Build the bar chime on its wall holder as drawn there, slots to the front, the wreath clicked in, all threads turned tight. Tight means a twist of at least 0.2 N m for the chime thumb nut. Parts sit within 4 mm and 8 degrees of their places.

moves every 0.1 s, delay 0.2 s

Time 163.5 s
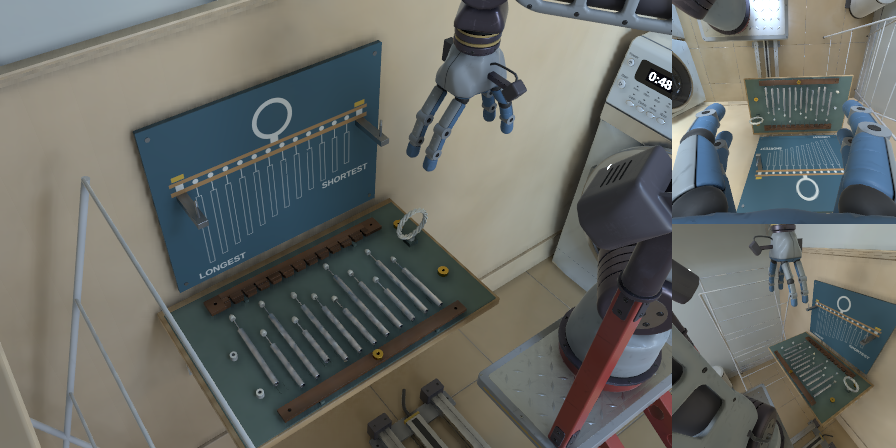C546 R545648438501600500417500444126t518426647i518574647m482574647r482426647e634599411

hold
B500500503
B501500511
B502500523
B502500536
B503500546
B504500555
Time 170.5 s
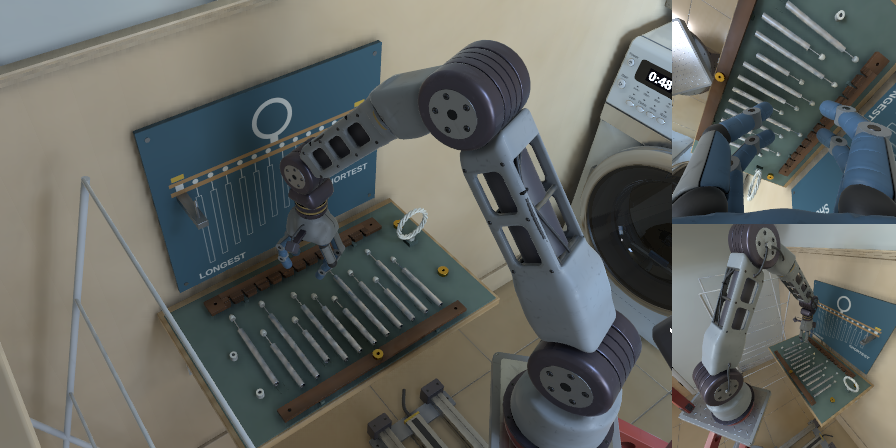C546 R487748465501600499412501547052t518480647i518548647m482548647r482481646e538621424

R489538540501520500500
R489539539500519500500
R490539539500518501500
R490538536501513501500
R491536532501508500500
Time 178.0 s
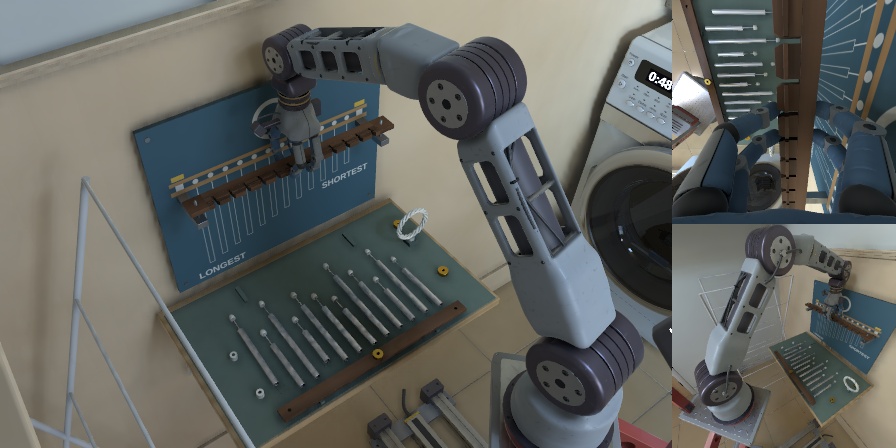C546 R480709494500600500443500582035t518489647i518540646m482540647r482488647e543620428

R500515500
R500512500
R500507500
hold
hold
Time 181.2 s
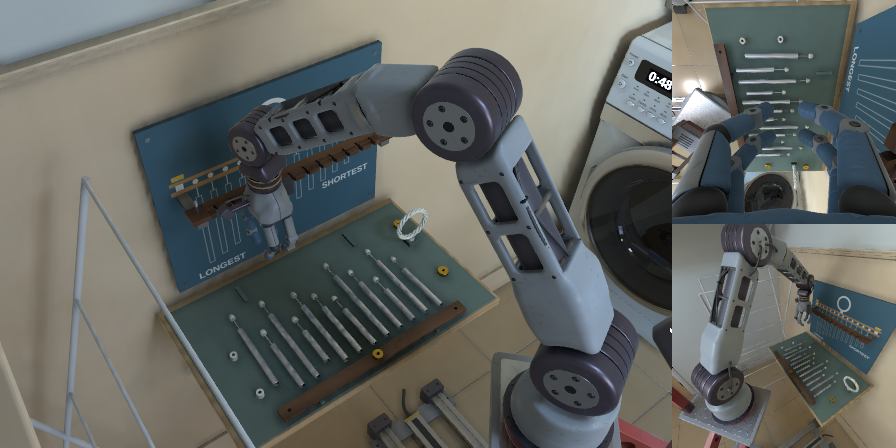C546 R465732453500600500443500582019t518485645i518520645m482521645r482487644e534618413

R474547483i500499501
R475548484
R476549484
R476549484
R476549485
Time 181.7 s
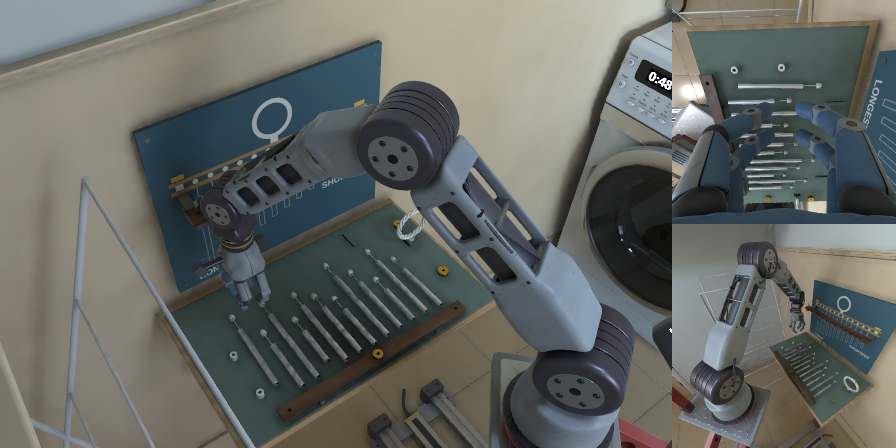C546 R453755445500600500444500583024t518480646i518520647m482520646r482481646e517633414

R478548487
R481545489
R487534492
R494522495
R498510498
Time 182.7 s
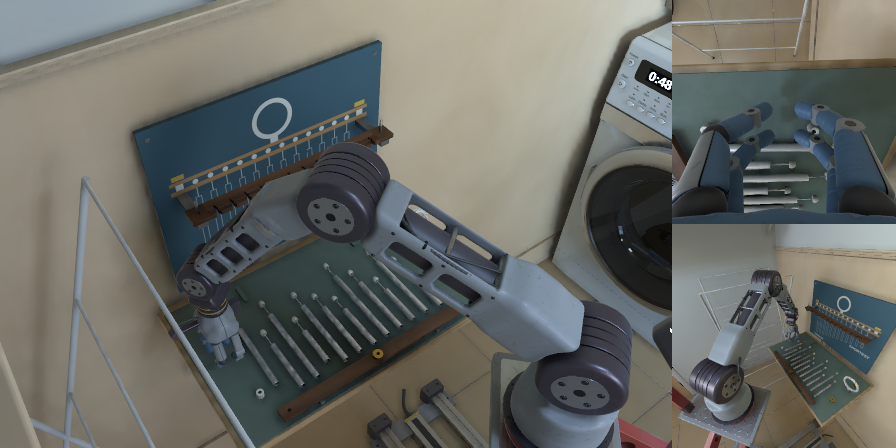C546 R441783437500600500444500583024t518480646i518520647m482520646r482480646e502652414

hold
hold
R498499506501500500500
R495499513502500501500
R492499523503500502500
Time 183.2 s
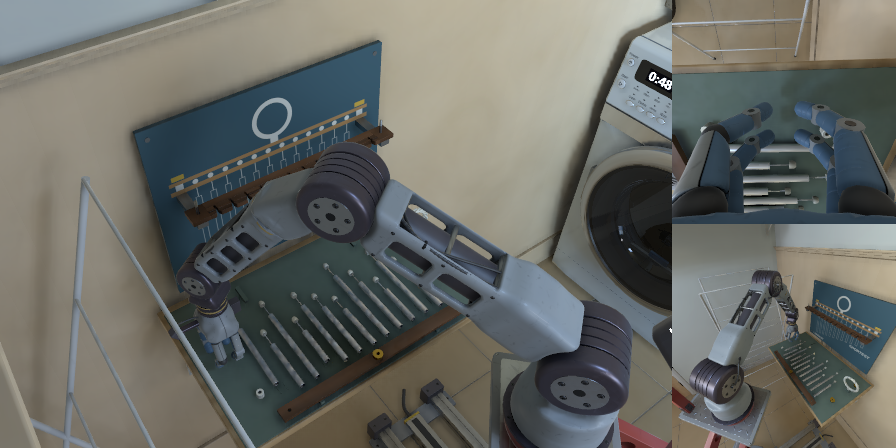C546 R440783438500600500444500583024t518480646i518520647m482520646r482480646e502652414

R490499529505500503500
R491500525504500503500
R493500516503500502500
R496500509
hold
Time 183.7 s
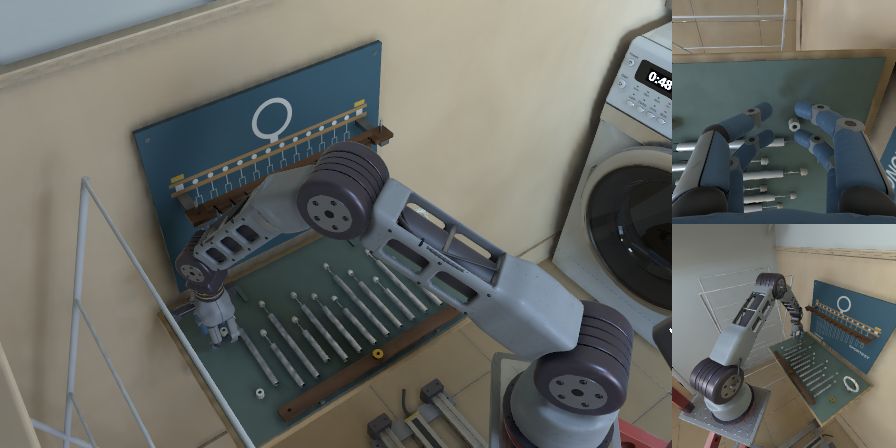C546 R436783449496600506444493582024t518480646i518520647m482520646r482480646e502655418

hold
hold
R499506502
R498513504
R497516504
R498513503
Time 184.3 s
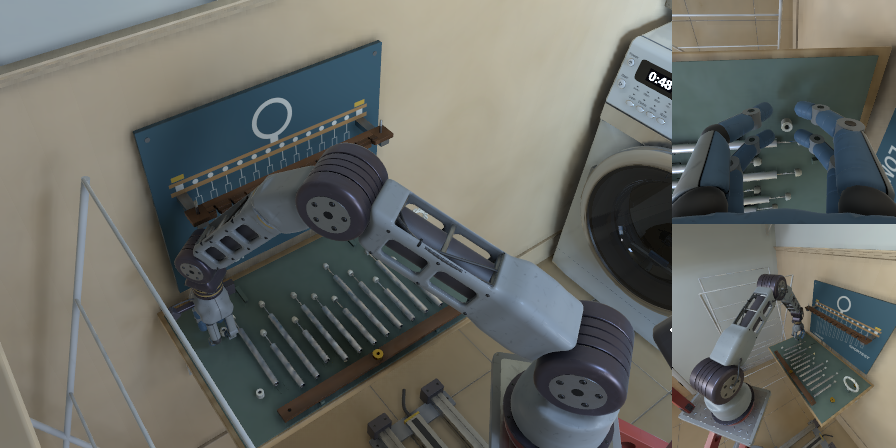C546 R435786451496600507444492582024t518480646i518520647m482520646r482480646e501658419

R499507501
R500503500
hold
hold
R500500500t500501500i500498499r500501500
R500501500t500504500i500494499m500496500r500504500
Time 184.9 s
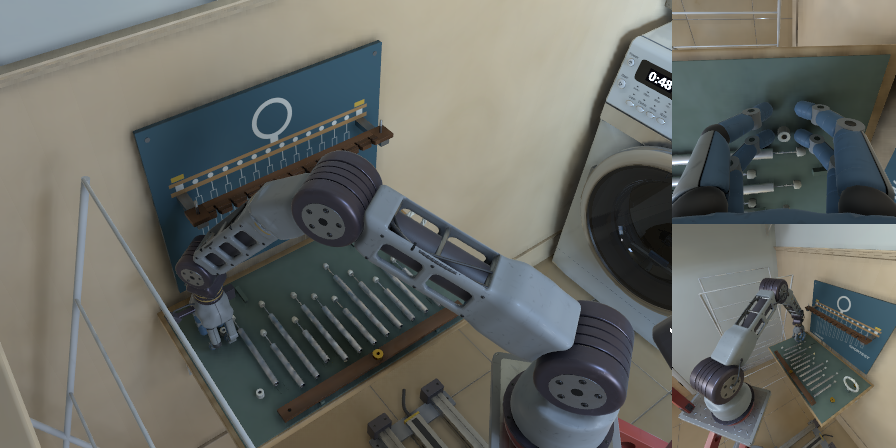C546 R435789452496600507444492582024t518480646i518520647m482520646r482481646e499661420

Ri500495500
Rt500504500i500496500r500504500
Rt500504500i500496500m500496500r500504500
R500499500t500504500i500495500r500504500
R501494498t500504500m500496500r500504500
R503486494t500501500i500498499m500498499r500502499
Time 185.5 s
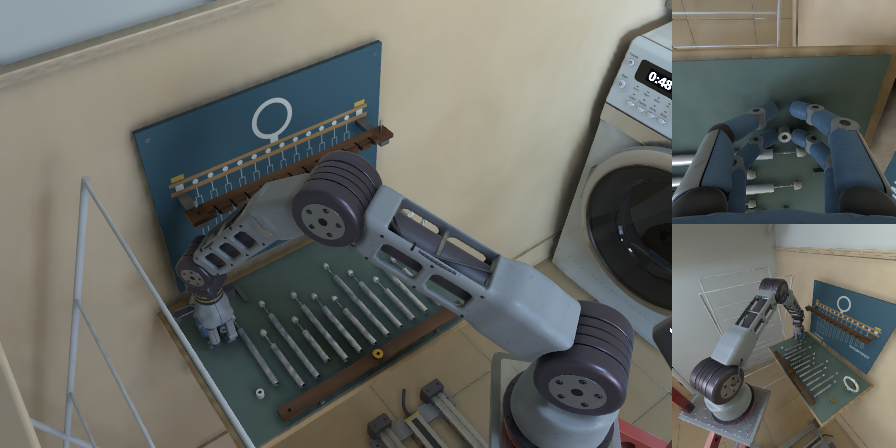C546 R435789452496600507444492582010t518487646i518513646m482515646r482486646e499661420

R508475486t500504498i500493497m500492497r500508496
R512464480499500500500t500507496i500488494m500486494r500514493
R514456479t500508496i500488494m500484493r500516493
R513452482499500499500i500492496r500515494
R509449487498500498500m500485494
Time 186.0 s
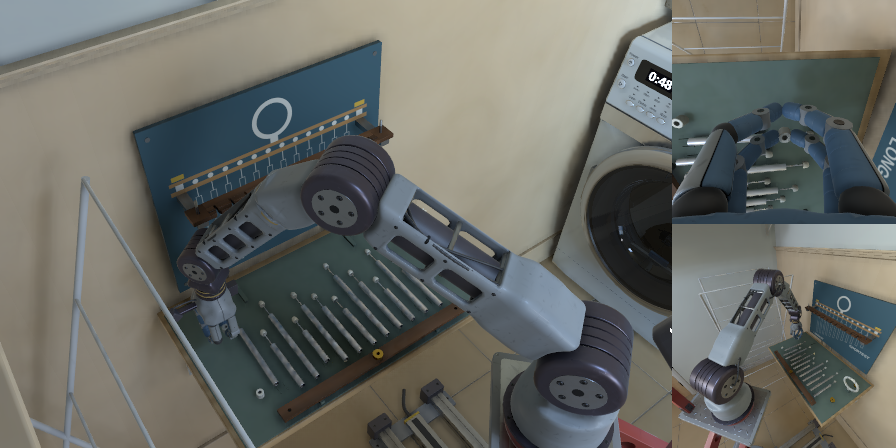C546 R439775444495600506444492582000t518492644i518505643m482514646r482488645e505647415

R505447494t500498501i500502501m500494498r500505498
R502446501t500496501i500505502m500497499r500503499
R501446504499500499500t500497501i500504502
R500446506498500499500t501500500i500501500m500494498r500506498
R499446506t500505498i500493497m500488495r500512495
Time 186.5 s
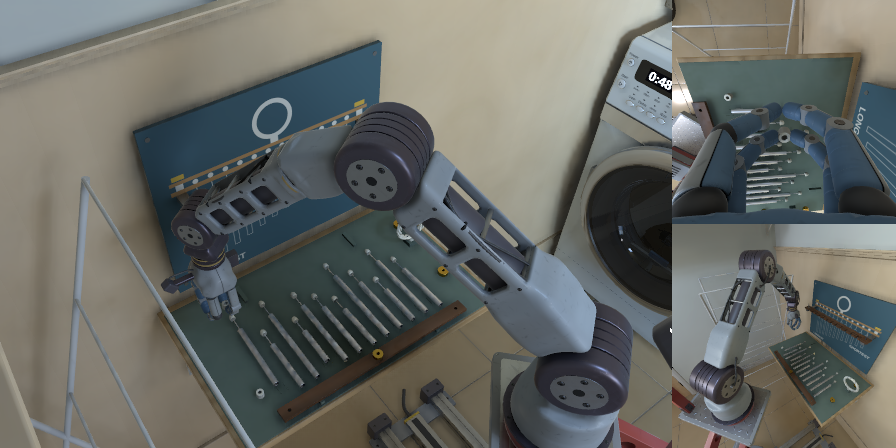C546 R442747442497600504444495582003t518489645i518508644m482514646r482487646e517631410

R497446508499500499500t500508497i500489495m500485494r500516494
R496447510499500498500i500491496
R494449514t500502499i500497499m500489496r500511496
R492450517499500499500t500496501i500505502m500497499r500503499
R488455524498500499500
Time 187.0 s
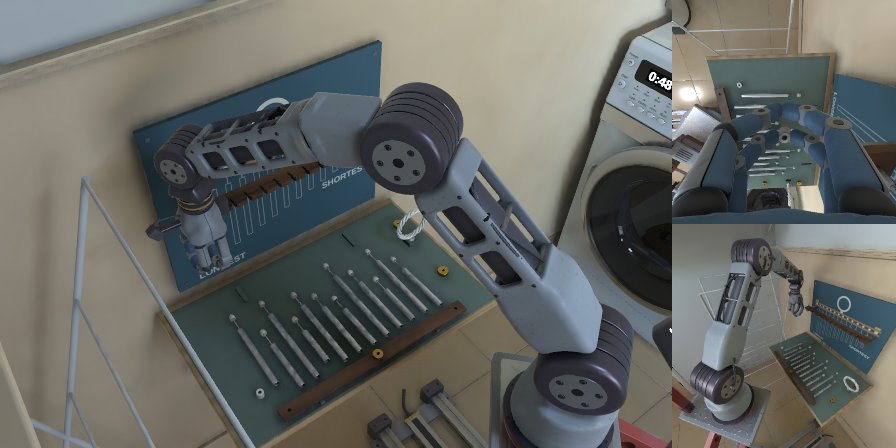C546 R440718446499600502444498583000t518492644i518505643m482514646r482488646e523625409

R486462530m500497499
R485474531t500503499i500496498m500491496r500509496
R487484526t500508497i500489495m500485494r500515493
R490495520m500485494
R493501515
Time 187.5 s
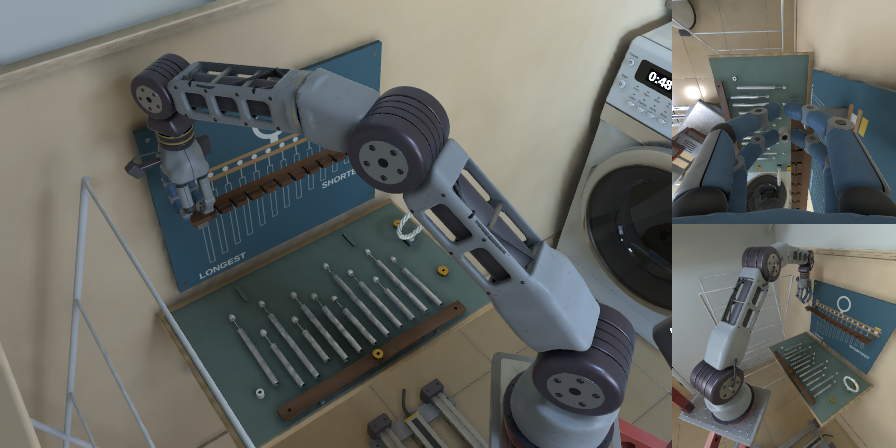C546 R433700460500600500444500583000t518492644i518505643m482514645r482488646e518633417

R496503507t500498501i500502501m500494498r500505498
Rt500496501i500505502m500497499r500503499
R500500500t500496501
Rt500500501i500501500m500494498r500506498
Rt500506498i500493497m500488496r500512495
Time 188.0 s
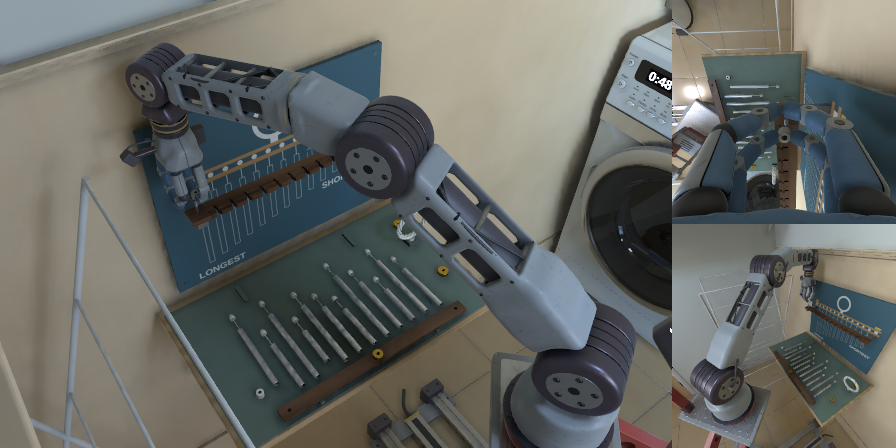C546 R431701464500600500444500583003t518489645i518508644m482514646r482487646e515637420

Rt500508497i500489495m500485494r500516494
Rr500515494
Rt500501499i500498499m500491496r500510496
Rt500496501i500505502m500497499r500503499
hold
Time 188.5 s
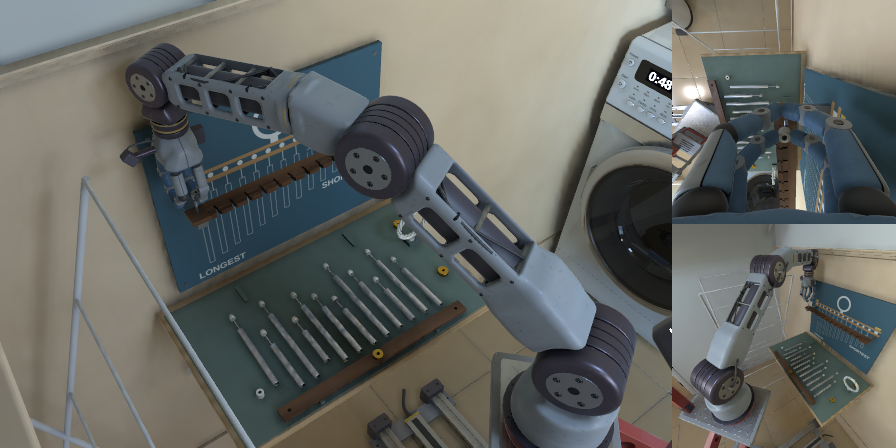C546 R431701464500600500444500583000t518492644i518505643m482513646r482487646e515637420

Rt500499501i500502501m500495499r500505499
Rt500505499i500494498m500489496r500512496
Rt500508497i500489495m500485494r500516493
hold
Rt500501499i500499499m500491496r500509496
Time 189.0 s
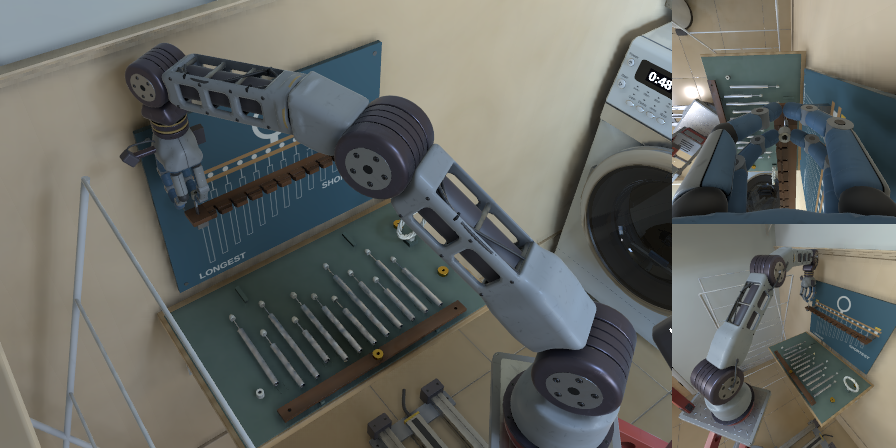C546 R431701464500600500444500583000t518492644i518505643m482514646r482488646e515637420

R499502500t500496501i500505502m500497499r500502499
R498504500
R497507501r500503499
R498508501t500504499i500495498m500490496r500510496
R500512500t500508497i500489495m500485494r500516494
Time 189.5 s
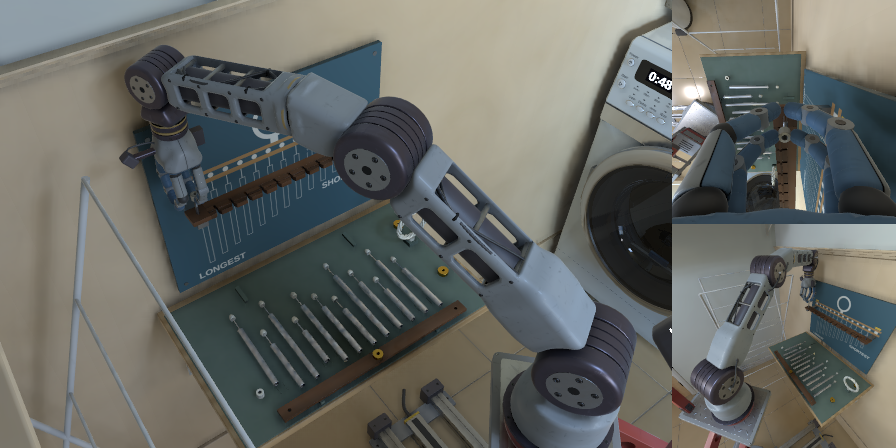C546 R431702464500600500444500583004t518489645i518509645m482514646r482487646e515638420

R501516500m500485494
R500517500r500515494
R500513500t500498501i500503501m500495499r500504498
R500507500t500496501i500505502m500497499r500503499
Rr500503499
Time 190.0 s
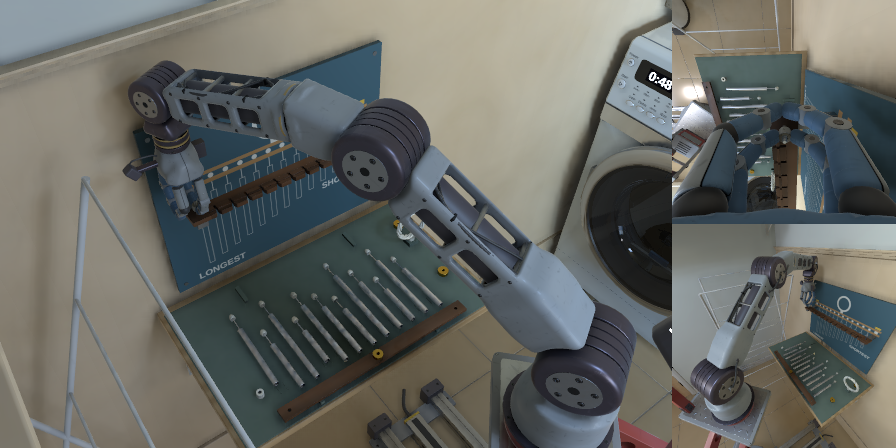C546 R431710464500600500444500583000t518492644i518505643m482514646r482488646e514639420

Rt500501500i500499500m500493498r500507498
Rt500506498i500492497m500487495r500513495
Rt500508497i500489495m500485494r500515493
Rr500515493
Rt500501499i500498499m500490496r500510496
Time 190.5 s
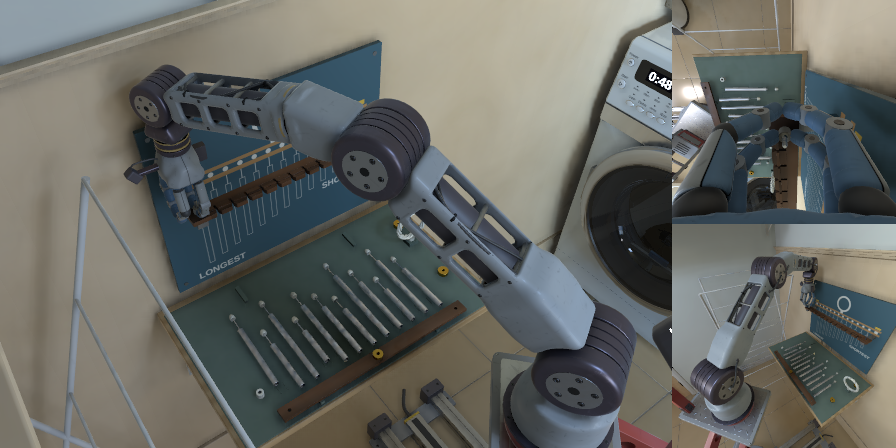C546 R431710464500600500444500583000t518492644i518505643m482514646r482488646e514639420

Rt500496501i500504502m500497499r500503499
Ri500505502
Ri500504501r500503499
Rt500504499i500496498m500490496r500510496
Rt500508496i500489494m500484493r500515493
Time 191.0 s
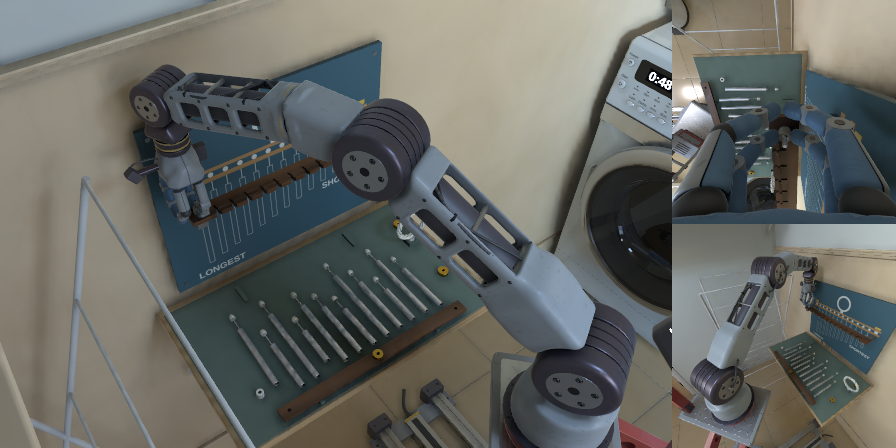C546 R431710464500600500444500583004t518489645i518509645m482514646r482487646e514639420

Rt500507497i500489495
Ri500492497m500485494
Rt500497502i500503502m500496499r500504499
Rt500496502i500505502m500497499r500503499
R500501500t500495502i500507502m500499500r500501500
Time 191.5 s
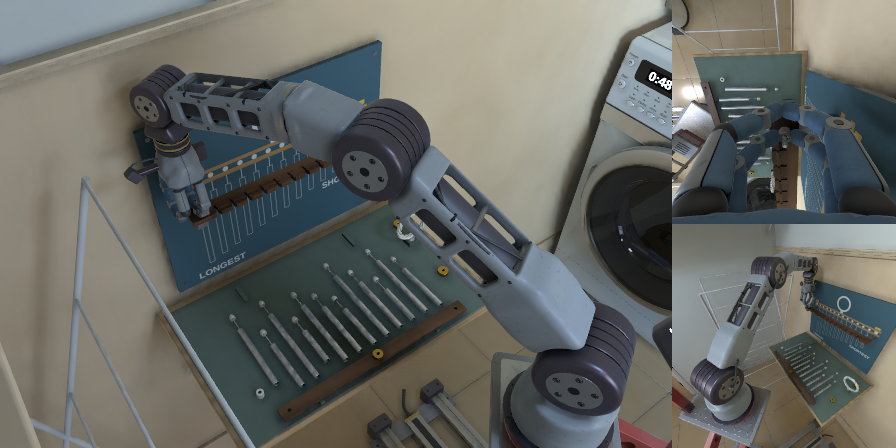C546 R431710464500600500444500583000t518492644i518505643m482514646r482488646e514639420

Rt500493501i500509502m500502500r500497500
R500501500t500492501i500511502m500505501r500494501
Rt500493500m500505500r500494500
Rt500496500
Rm500502500r500498500
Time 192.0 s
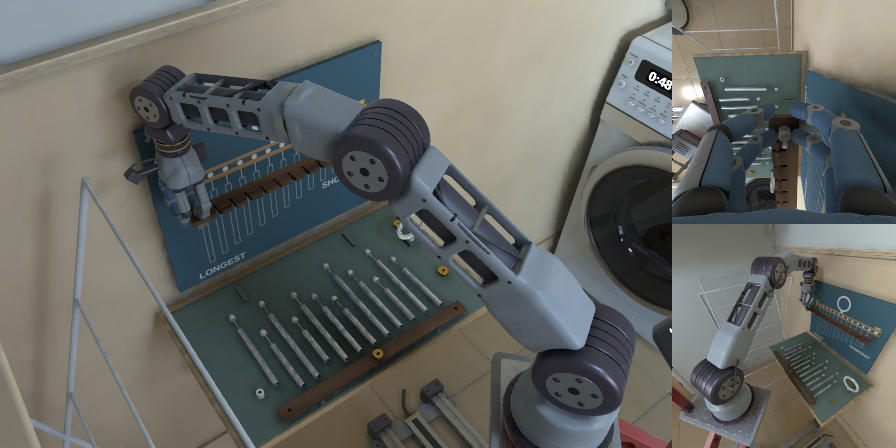C546 R431711464500600500444500583020t518482646i518517646m482518647r482482647e514639420

R500494500
R500487499i500501500
R499480498
R498477495
R496489484500495499500
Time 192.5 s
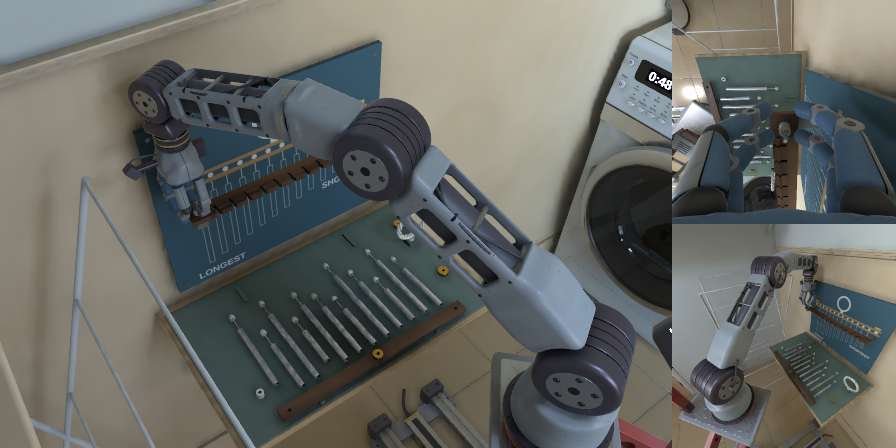C546 R430706464499600500444499583024t518480646i518520647m482520647r482480646e514638420

R493506472500487499500
R493524465500475499500
R498532464500464500500
R506539466500457500500
R513541470500456500500
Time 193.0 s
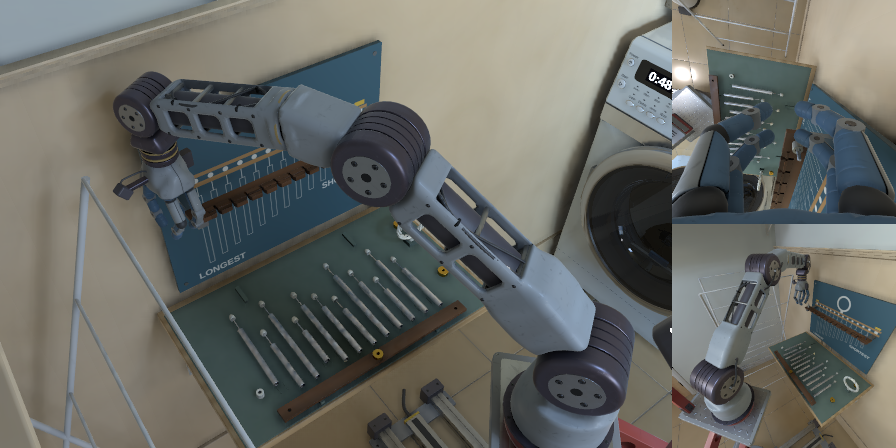C546 R428711450500600500419500559024t518480646i518520647m482520647r482480646e514635413

R516543473500456500500
R518544475500455500500
R519544477500455500500
R519544478500456500500
R518545478500456500500
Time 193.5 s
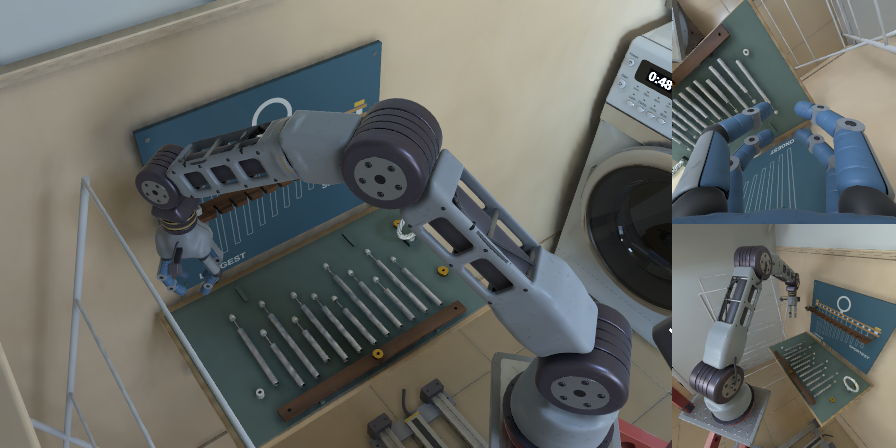C546 R437734436500600500402500481024t518480646i518520647m482520647r482480647e517629407

R519545479500456499500
R520546479500455499500
R520546480500455500500
R519546481500456500500
R519546482500456500500
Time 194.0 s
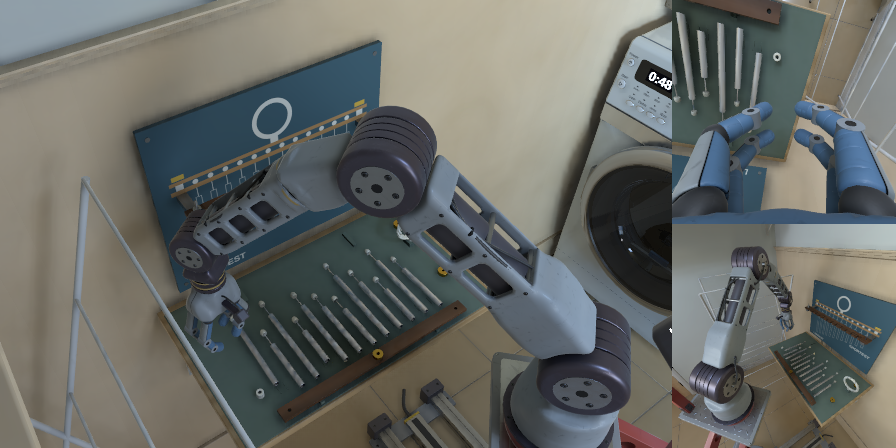C546 R447758424500600500446500416024t518480646i518520647m482520647r482480647e514631404

R518546484500461500500
R516543487500469500500
R511534490500481500500
R506523494500491500500
R502511498
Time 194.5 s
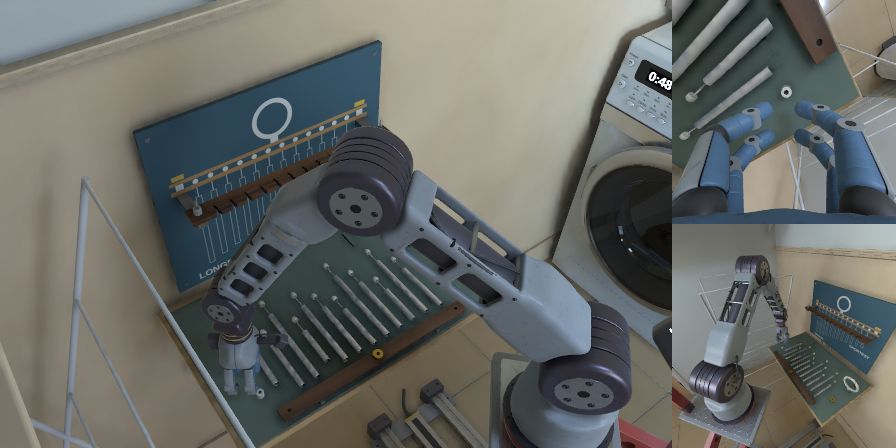C546 R456781416500600500507500400024t518480646i518520647m482520647r482480647e507639403

hold
hold
R500500500
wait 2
R500507500
R500513500
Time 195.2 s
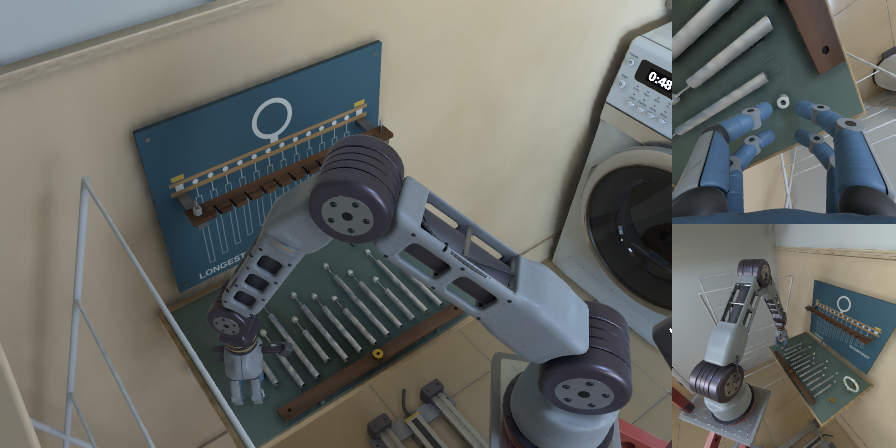C546 R456783416500600500508500400024t518480646i518520647m482520647r482480647e506641403

R500515500
R500512500
R500508500
hold
hold
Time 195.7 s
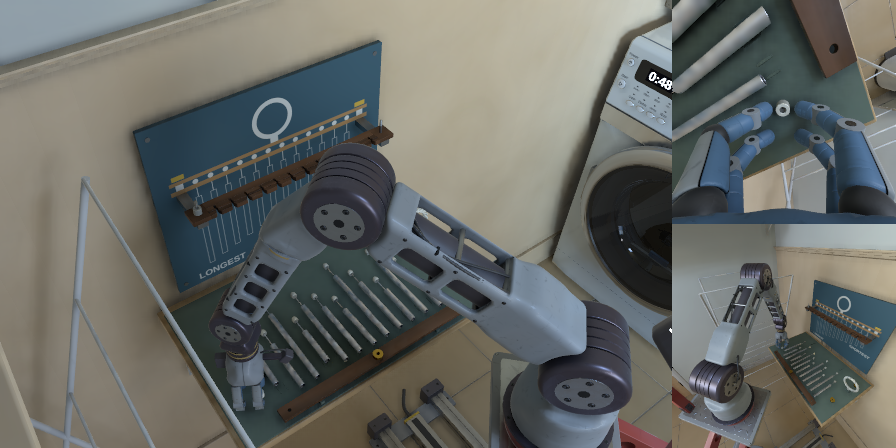C546 R456790416500600500507500400024t518480646i518520647m482520647r482480647e503645404

Rt500501500i500498500m500498500r500502500
R500501500t500504500i500495500m500495500r500505500
hold
Rt500504500i500495500m500495500r500505500
Rt500504500i500495500m500495500r500505500
R500500501t500504500i500495500m500495500r500505500
R501495503t500499500i500499500m500499500r500501500
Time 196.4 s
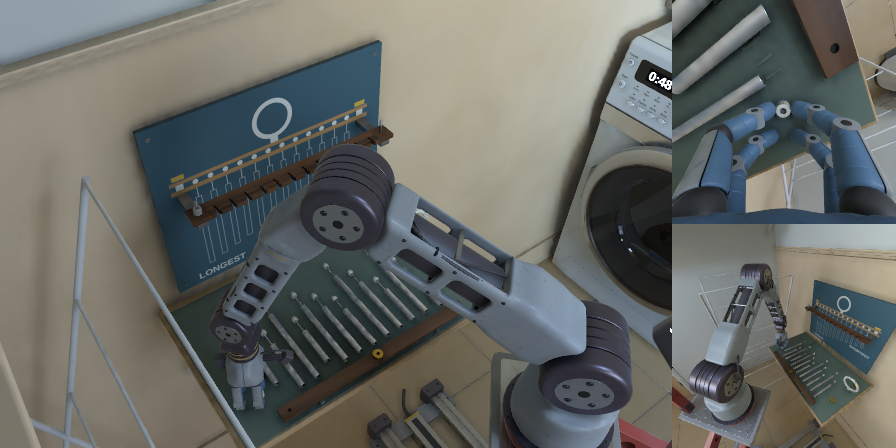C546 R456790416500600500507500400014t518485646i518515646m482514647r482486647e503645404

R504487507500501500500t500503498i500494497m500495497r500505497
R509475515500505500500t500508497i500488495m500489495r500511495
R514466524500510500500t500512495i500485493m500486493r500514493
R518462530500518500500t500511496
R520462532500524500500t500511496i500484494m500490496r500510496
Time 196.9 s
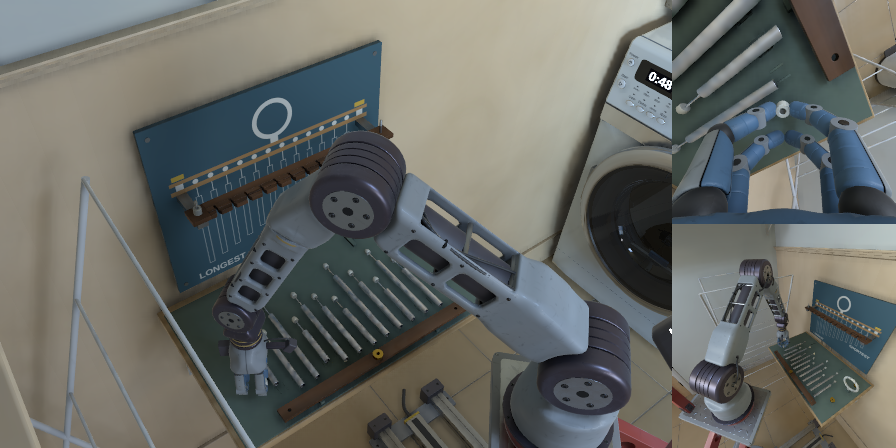C546 R460780422500600500500500400010t518486646i518513646m482506644r482494644e509638406

R521463534500527500500
R522463535500528499500
R523464535500529499500
R523465536500529500500
R524467536500528500500
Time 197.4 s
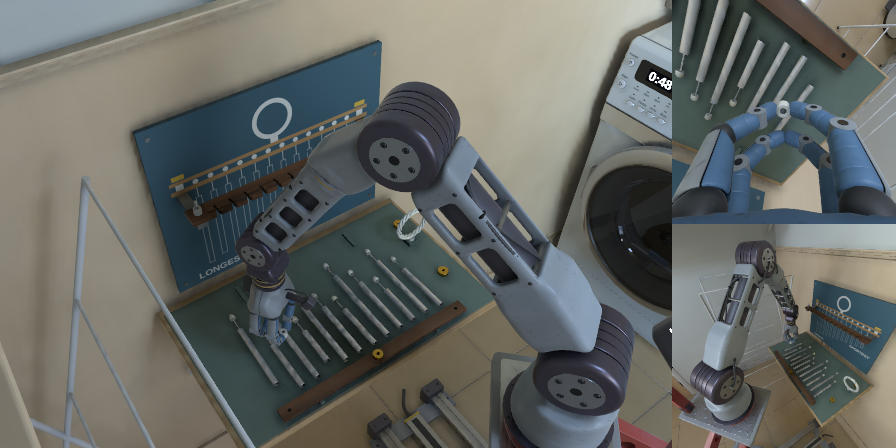C546 R472758442500600500448500414010t518487646i518512646m482506644r482494644e525625413

R525467536500528499500
R525467536500528499500
R524467537500528500500
R524467537500528500500
R525468536500528500500
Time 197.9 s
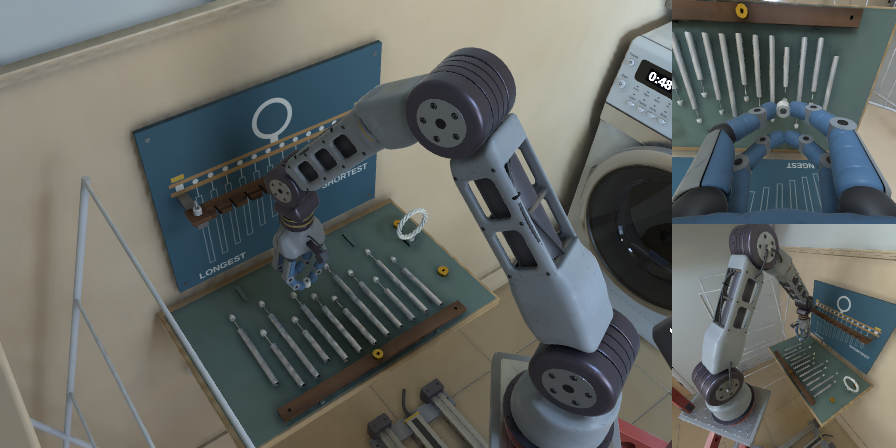C546 R484743459500600500415499447010t518487646i518512646m482506644r482494644e540616417

R525468536501528499500
R525468537500529499500
R524468538500529500500
R525469538500528500500
R525469537500528500500
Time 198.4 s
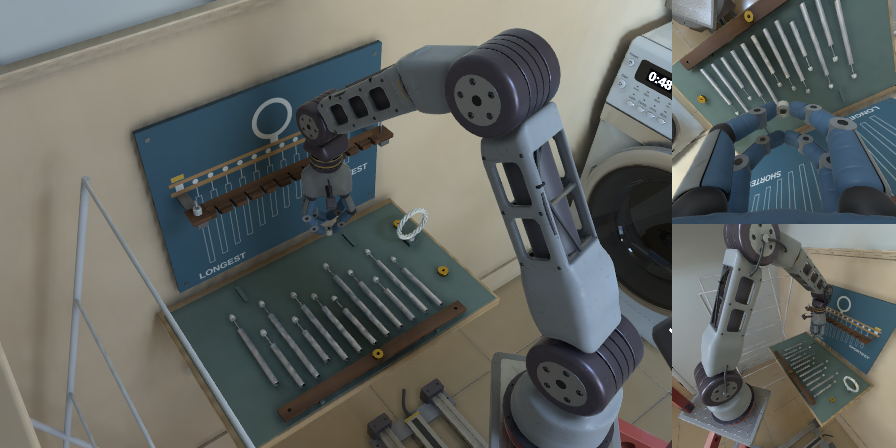C546 R497725479500600500400500497010t518487646i518512646m482506644r482494644e552612420

R525469538500528500500
R525470538500528499500
R525472539500528499500
R524475541501528500500
R524478544501528500500
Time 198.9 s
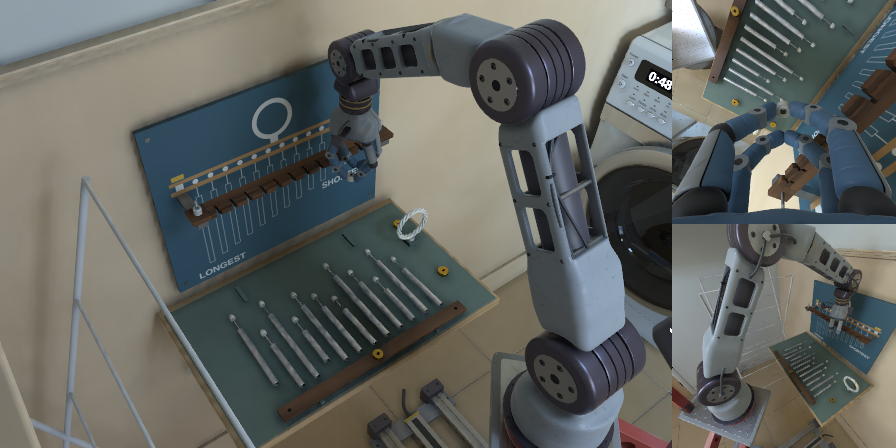C546 R510709499500600499412500547010t518487646i518512646m482506644r482494644e559612426

R524482545500527500500
R524486545500524500500
R521490540500517500500
R517495534500510500500
R511501524
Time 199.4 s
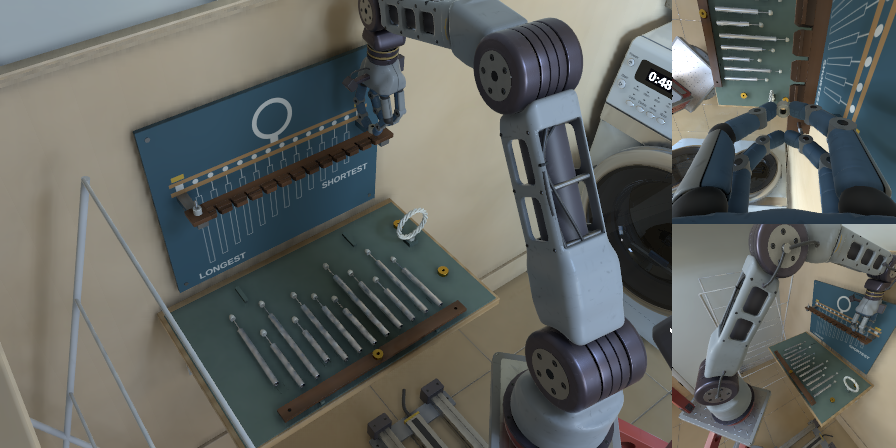C546 R523700522500600499441500581010t518487646i518512646m482506644r482494644e562618438

R507504516
R503504508
R501501502501500499500
R500500499
hold
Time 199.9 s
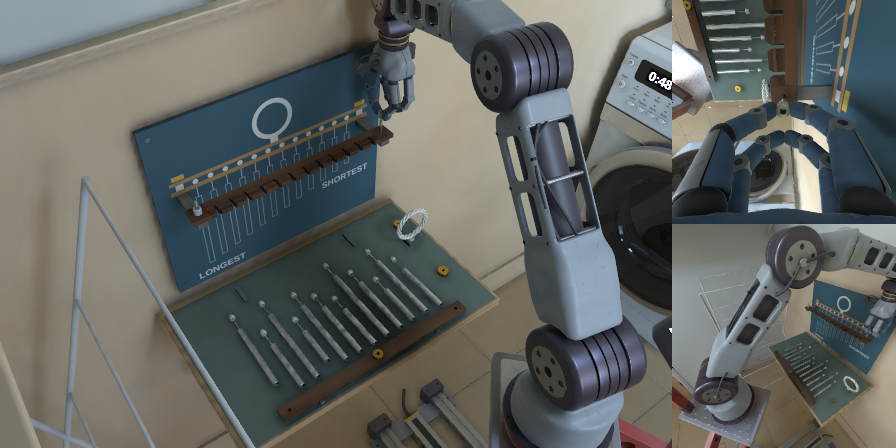C546 R527701530500600500444500583010t518487646i518512646m482506644r482494644e562622444

hold
hold
R500503501
R500506501
R500508501
R500510500
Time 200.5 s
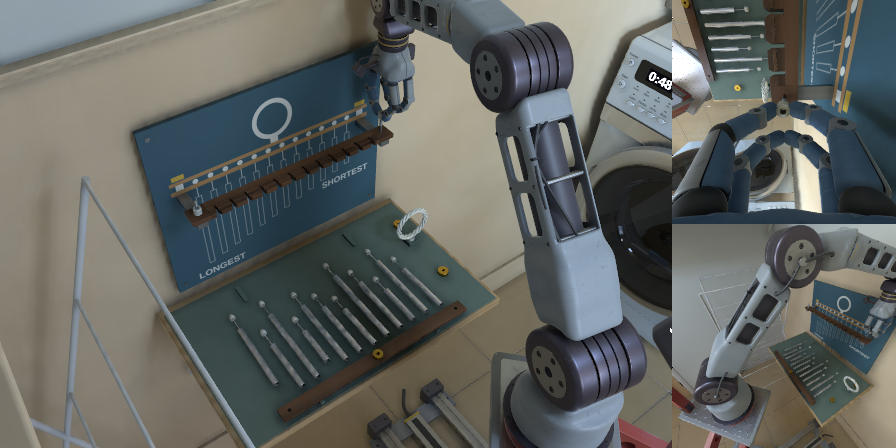C546 R527702530500600500444500583010t518487646i518512646m482506644r482494644e562622444

R500514500
R499518500
R500516500
R500511501
R500505500
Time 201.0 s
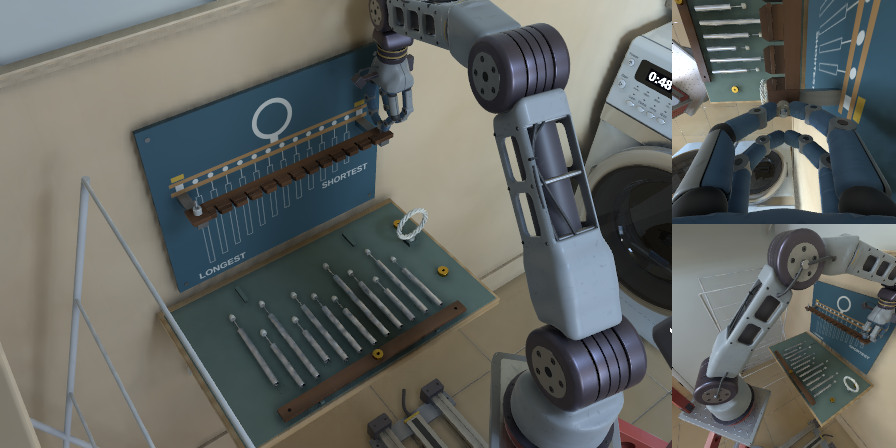C546 R526710530500600500444500583010t518487646i518512646m482506644r482494644e562624445

R500502500
hold
hold
R500500500t500508497i500488495m500493497r500507497
R500501500t500503499i500496499m500497499r500502499
Rt500499500i500501500m500501500r500499500
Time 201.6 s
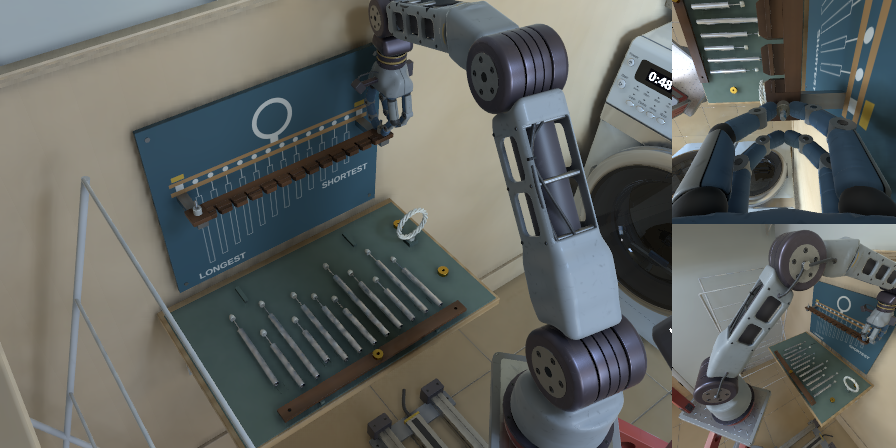C546 R526711530500600500444500583010t519487646i518512646m482506644r482494644e561624446

hold
Rt500499500i500501500m500501500
R500499500i500501500m500501500r500499500
R500494500t500497500i500503500m500503500r500497500
R500486500t500495500i500505500m500507501r500492501
R500478498m500509501r500491501
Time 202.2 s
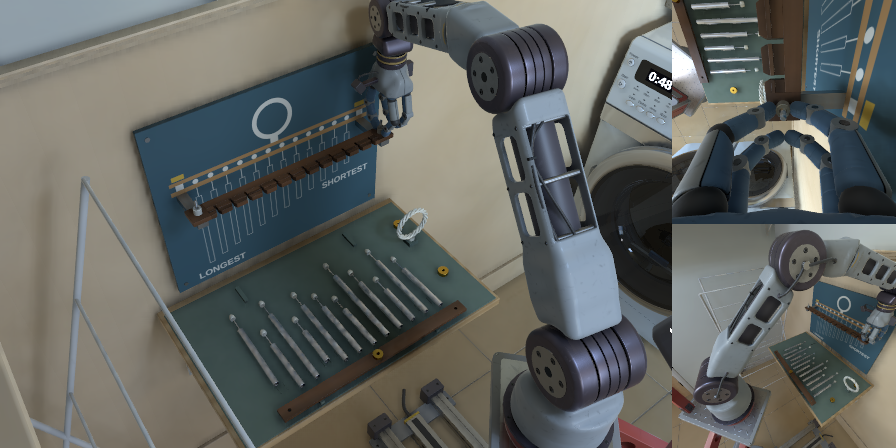C546 R526711530500600500444500583014t519485646i518515647m482508645r482492644e562624445

R501475494500499500500t500499500m500508502r500492502
R504484483500496500500i500501500
R507498471500492500500m500503501r500497501
R510513462500485500500
R512525460499478500500
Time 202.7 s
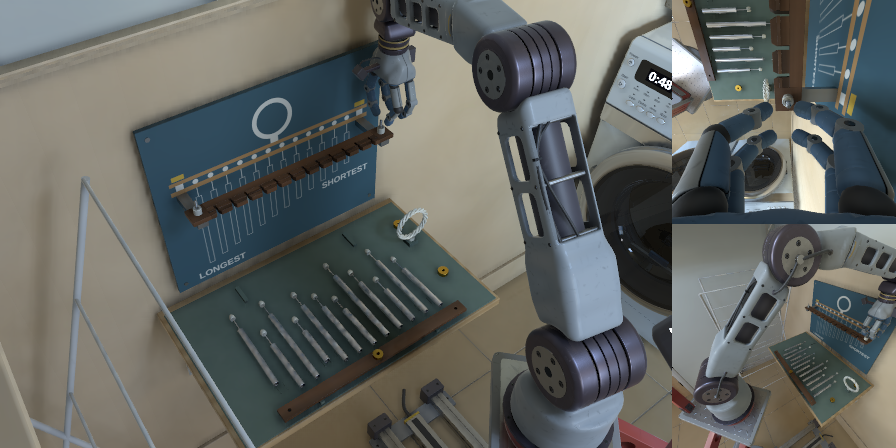C546 R528702525500600500441500581022t519481646i518519647m482518646r482482646e564618438

R512535464499474500500
R512541470500473500500
R512545475500473500500
R512547478500473500500
R512549481500473499500
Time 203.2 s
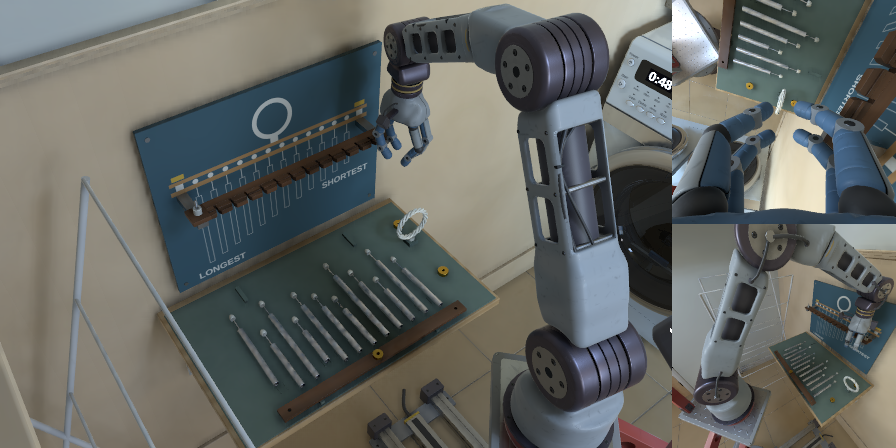C546 R534718507500600500413500549022t519481646i518519647m482519647r482481646e567612429

R511549482500473499500
R510550483500473500500
R510550484500473500500
R510550485500473500500
R509551486500472500500
